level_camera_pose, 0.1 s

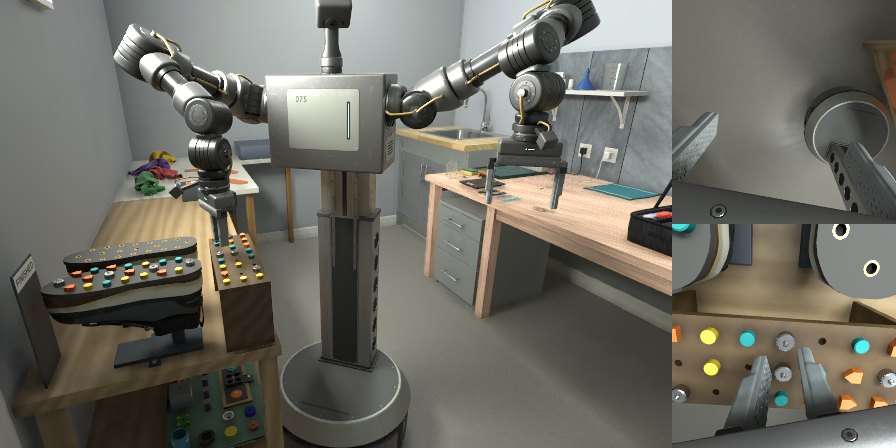R -281 367 906, 0 100 0, -61 0 79, 25. L 373 242 792, 0 100 0, -95 0 33, 110. Base. Camera 569, 0 34 94, 100 1 0
R430592477500600500439500579025 L593560448500600500405500533110 B500500500

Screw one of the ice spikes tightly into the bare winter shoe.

R428594476500600500441500581025
